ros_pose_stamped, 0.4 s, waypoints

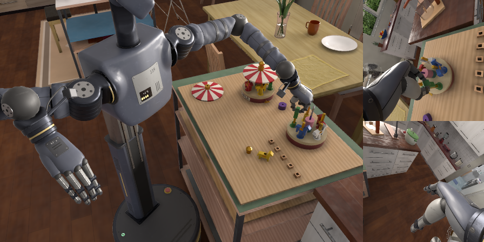R 304 -408 1329, 0 0 -100, 100 0 0, 96, tips 15 -12 123, 21 106 124, 4 106 125, -13 107 122, -28 104 102. L 499 507 1030, -15 20 -97, -97 -23 10, 5, tips 15 -31 124, 16 -59 126, 7 -45 63, -10 -43 56, -22 -42 51. Base. Camera 796 -569 1903, -51 54 -67, 76 65 -5
right_pose: {position: {x: 0.3043, y: -0.4082, z: 1.3290}, orientation: {x: -0.707, y: -0.707, z: 0.000, w: 0.000}}
right_gripper: {position: 0.0960}
right_thumb: {thumb_x: 0.0149, thumb_y: -0.0120, thumb_z: 0.1231}
right_index: {index_x: 0.0211, index_y: 0.1056, index_z: 0.1242}
right_middle: {middle_x: 0.0039, middle_y: 0.1063, middle_z: 0.1253}
right_ring: {ring_x: -0.0126, ring_y: 0.1067, ring_z: 0.1216}
right_little: {little_x: -0.0282, little_y: 0.1044, little_z: 0.1022}
left_pose: {position: {x: 0.4985, y: 0.5071, z: 1.0302}, orientation: {x: -0.773, y: 0.621, z: 0.122, w: 0.032}}
left_gripper: {position: 0.0052}
left_thumb: {thumb_x: 0.0155, thumb_y: -0.0315, thumb_z: 0.1242}
left_index: {index_x: 0.0158, index_y: -0.0587, index_z: 0.1258}
left_middle: {middle_x: 0.0066, middle_y: -0.0447, middle_z: 0.0627}
left_ring: {ring_x: -0.0104, ring_y: -0.0433, ring_z: 0.0556}
left_little: {little_x: -0.0221, little_y: -0.0419, little_z: 0.0508}
base: {forward: 0.0000, left: 0.0000, turn_left: 0.000}

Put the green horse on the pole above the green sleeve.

right_pose: {position: {x: 0.3041, y: -0.4083, z: 1.3290}, orientation: {x: -0.707, y: -0.707, z: 0.000, w: 0.000}}
left_pose: {position: {x: 0.4985, y: 0.5070, z: 1.0171}, orientation: {x: -0.773, y: 0.621, z: 0.122, w: 0.031}}
left_gripper: {position: 0.0000}
left_thumb: {thumb_x: 0.0170, thumb_y: -0.0433, thumb_z: 0.1207}
left_index: {index_x: 0.0179, index_y: -0.0457, index_z: 0.1218}
left_middle: {middle_x: 0.0066, middle_y: -0.0447, middle_z: 0.0625}
left_ring: {ring_x: -0.0107, ring_y: -0.0437, ring_z: 0.0554}
left_little: {little_x: -0.0217, little_y: -0.0419, little_z: 0.0508}
base: {forward: 0.0001, left: 0.0000, turn_left: 0.000}
